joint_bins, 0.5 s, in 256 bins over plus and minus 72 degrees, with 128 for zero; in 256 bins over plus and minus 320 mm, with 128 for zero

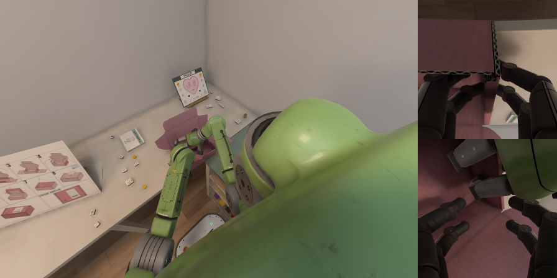R joints 26 -40 75 67 81 -112 -53, 477 -200 92, 42 57 -71, 20 70 68, 55, tips 19 -35 146, 18 36 147, -18 34 147, -18 -34 146. L joints -52 -4 46 64 17 -109 -10, 447 -147 32, 41 -2 -91, 7 100 2, 5, tips 18 11 144, 18 -9 142, -18 -9 143, -18 11 145. Torso joints 739. Base. Head -41 54. Camera 87 -50 736, 44 -38 -82, -66 -75 0

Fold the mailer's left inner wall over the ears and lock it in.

126 130 122 126 128 136 123 111 128 128 128 128 128 128 128 128 128 128 128 128 128 128 128 128 128 128 128 0 128 128 128 128 128 128 128 128 128 128 128 128 128 128 128 128 128 128
